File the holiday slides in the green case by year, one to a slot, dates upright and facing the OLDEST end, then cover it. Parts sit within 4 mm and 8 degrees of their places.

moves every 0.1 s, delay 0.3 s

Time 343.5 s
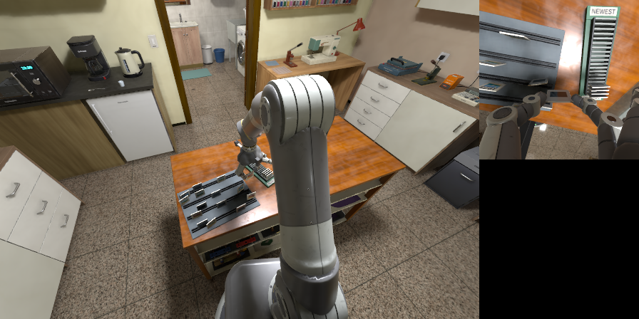C547 R514673397505600503579494561045t500465676i530626656m500533679r470626656e524541322

R521503524501499500500
R513502516
R507502508
R503501503
R501502500
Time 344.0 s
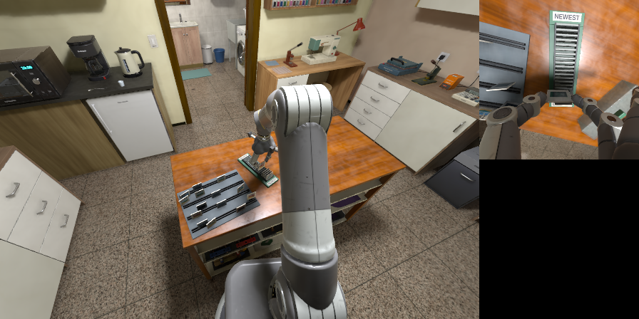C547 R529675414504600503577495563045t500465676i530626656m500533679r470626656e530549331

R500502500
hold
hold
R500500499
hold
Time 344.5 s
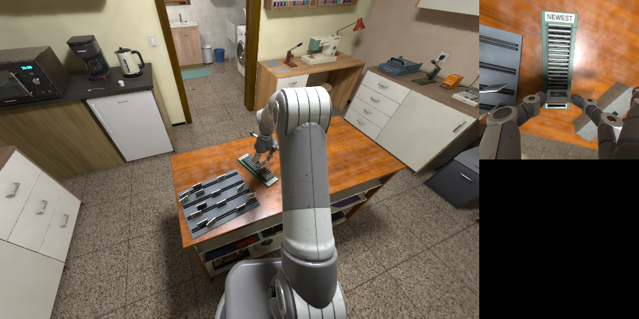C547 R531676415504600504577494563045t500465676i530626656m500533679r470626656e530550332

R500500500500499500500
hold
hold
hold
R499503499502501498500
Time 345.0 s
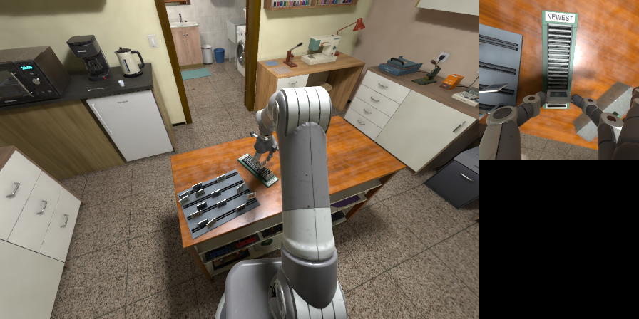C547 R531676415504600504577494564045t500465676i530626656m500533679r470626656e530550332

R499506499504501496500
R498511498505500495500
R497514497505500494500
R498514498
R499511499
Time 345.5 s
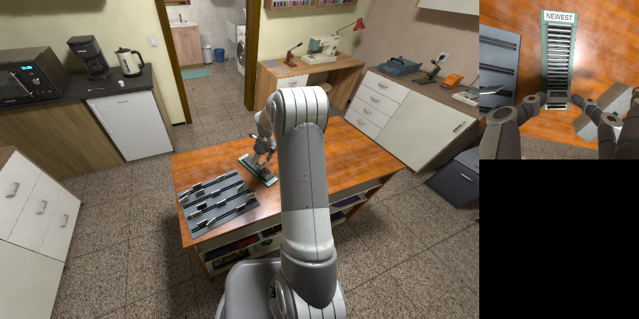C547 R531678415508599508577489563045t500465676i530626656m500533679r470626656e527549331

R501508500
R500506500
R498504499
R498504499
R500505499499500501500
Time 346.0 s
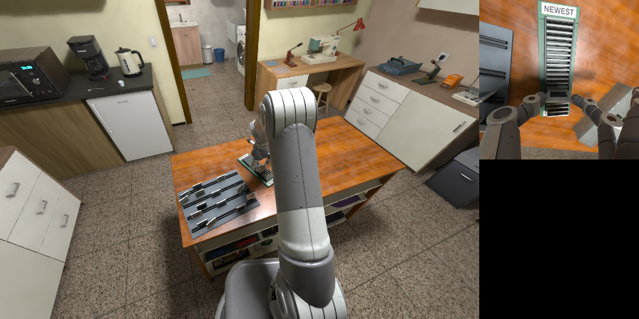C547 R530684414513599511576483563045t500465676i530626656m500533679r470626656e524551333

R501506500498500503500
R503508502496500505500
R504509503495500506500
R503508502496500504500
R501505501498501502500
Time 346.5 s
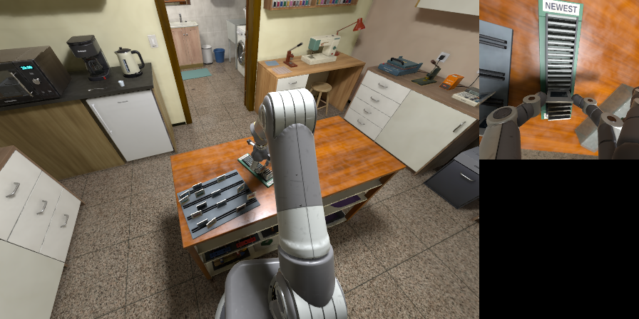C547 R530687414510599509577487563045t500465676i530626656m500534679r470626656e526553335

hold
R500501500500500501500
hold
hold
Rt500500499m500499500
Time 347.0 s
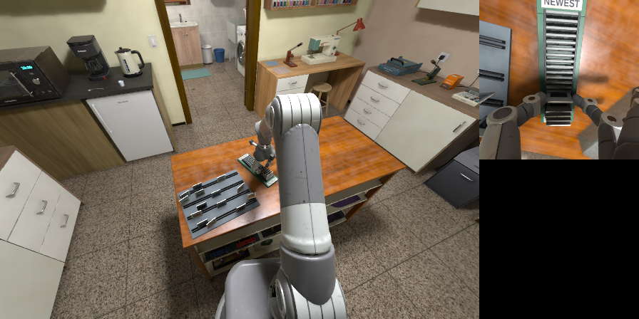C547 R531690415505600504578494563045t500465676i530626656m500534679r470626656e530556338

R500500500t500500499
R500497500t500499500m500501500
R500494500t500499500m500502500
R500487500t500497501m500503500
R500481500t500496500m500504500
R497480497t500495500i500499501r500499501
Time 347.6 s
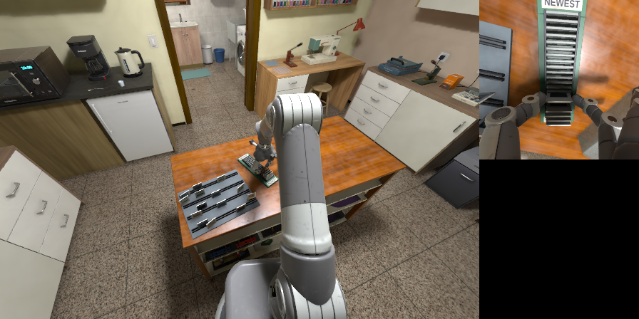C547 R531689415504600504577494563048t500463676i530626656m500535679r470626656e530555337

R493485493500499500500t500497500
R484491486500498499500m500501499
R476497477500497499500
R469499471500497500500
R464501466500497500500
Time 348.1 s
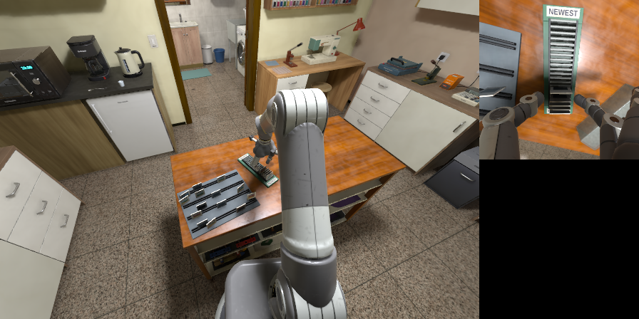C547 R528681413504600504577494564057t500459676i530625656m500539679r470625656e528550332

R462504464499496500500
R463505465499496500500
R468505470499497500500
R475505476500497500500
R484504485
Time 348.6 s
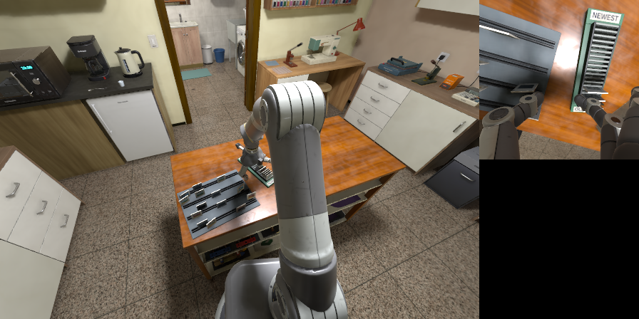C547 R510681395505600505572494569057t500459676i530625656m500539678r470625656e520543322

R492503492
R497502497
R499502499
hold
hold
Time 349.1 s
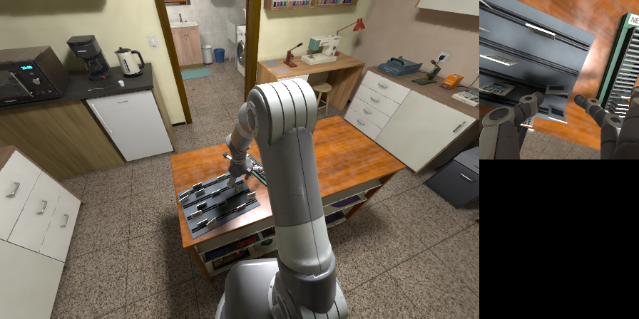C547 R500684386505600505570493571057t500459676i530625657m500539678r470625657e516541319

hold
hold
R500502500
R500505500
R500509500499499500500
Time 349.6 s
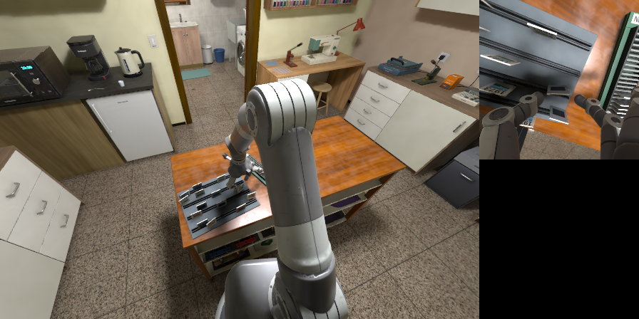C547 R500684385505600505570493571057t500459676i530625657m500539678r470625657e516541319

R500512500
R501512500
R501510500
R500506500
R500504500
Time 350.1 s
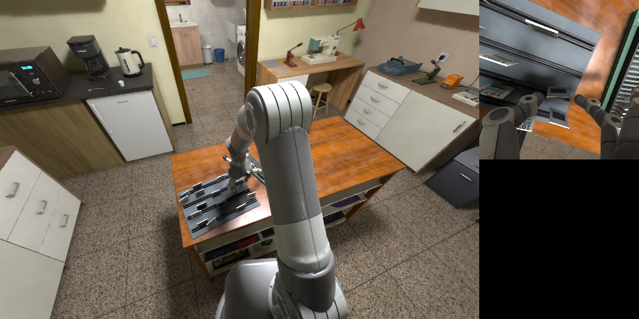C547 R500688385505600504569494572057t500459676i530625657m500539678r470625657e515544322

hold
hold
hold
Rt500506500i500501499m500493500r500501499
hold
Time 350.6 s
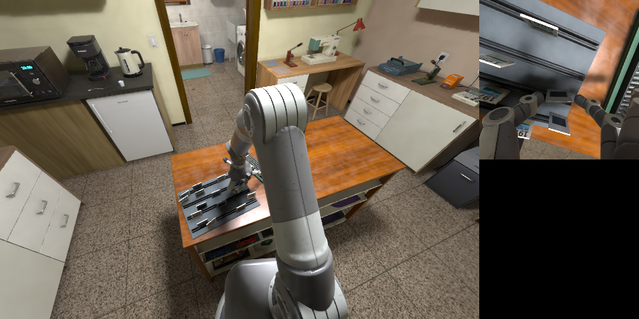C547 R500691385505600504570494572057t500459676i530625657m500539678r470625657e515545324

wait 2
Rt500504499m500497500
Rt500505499m500495500
Rt500507499m500493500
Rt500507498m500492499
Rt500507498m500490498
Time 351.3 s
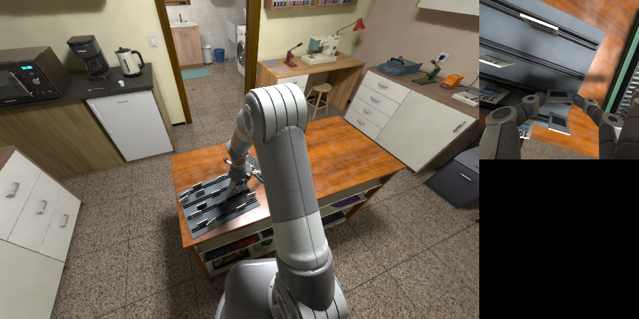C547 R500691385504600504569494572047t500464676i530626656m500534678r470626656e515545324

Rm500488497
hold
hold
R500497500
R500492500
R500482500
